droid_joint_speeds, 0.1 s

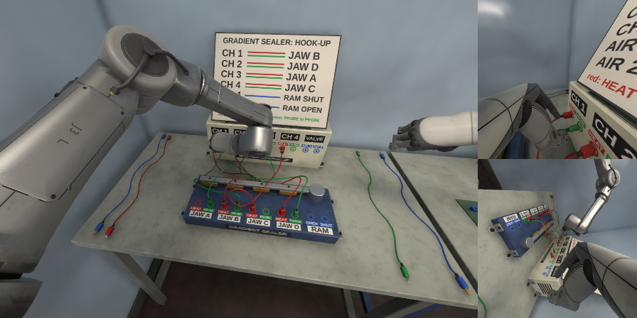R joints 99 113 -115 112 -33 31 65, 543 -430 265, 64 -9 -77, 15 99 0, 14, tips 15 29 134, 16 73 135, 7 47 80, -11 43 71. L joints 108 16 -119 72 -109 84 -7, 734 55 125, 63 5 -78, -14 -97 -18, 14, tips 15 -29 134, 16 -72 135, 7 -47 80, -10 -43 71. Torso joints 738. Base. Head 0 41. Camera 139 -4 584, 75 0 -66, 0 -100 0

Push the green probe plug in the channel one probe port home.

[0.00, 0.00, 0.00, 0.00, 0.00, 0.00, 0.00, 0.87, 0.000, 0.000, 0.000, 0.000, 0.000, 0.000, 0.000, 0.000, 0.000, 0.000, 0.000, 0.000, 0.00, 0.00, 0.00, 0.00, 0.00, 0.00, 0.00, 0.86, 0.000, 0.000, 0.000, 0.000, 0.000, 0.000, 0.000, 0.000, 0.000, 0.000, 0.000, 0.000, 0.000, 0.000, 0.000, 0.00, 0.00, 0.00]
